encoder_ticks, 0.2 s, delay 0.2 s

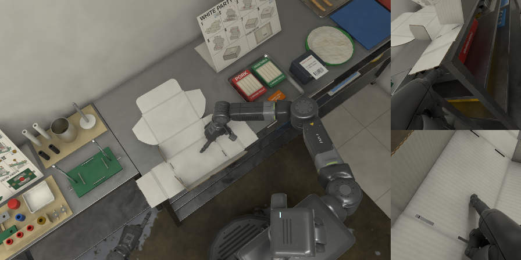R joints 78 28 -94 75 87 -68 -33, 502 -144 845, -7 -45 -89, 16 88 -45, 66, tips 15 16 107, 28 150 87, 6 44 74, -10 40 66, -21 39 60. L joints 4 70 -30 89 121 -40 -79, 375 376 777, 11 -16 -98, -57 80 -19, 63, tips 16 -15 107, 26 -143 97, 6 -44 74, -10 -40 66, -21 -39 60. Torso joints 326. Base. Camera 51 235 2261, 36 -20 -91, -58 -81 -5
2936,2367,975,2902,3034,1272,1668,66,15,16,107,28,150,87,6,44,74,-10,40,66,-21,39,60,2093,2843,1708,3066,3430,1593,1150,63,16,-15,107,26,-143,97,6,-44,74,-10,-40,66,-21,-39,60,326,0,0,2048

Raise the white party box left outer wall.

2937,2340,945,2884,3011,1244,1684,51,16,15,107,30,141,99,6,44,75,-10,40,66,-21,38,60,2177,2793,1639,3066,3364,1617,1211,63,15,-16,107,26,-143,97,6,-44,74,-10,-40,65,-21,-39,60,325,0,0,2048
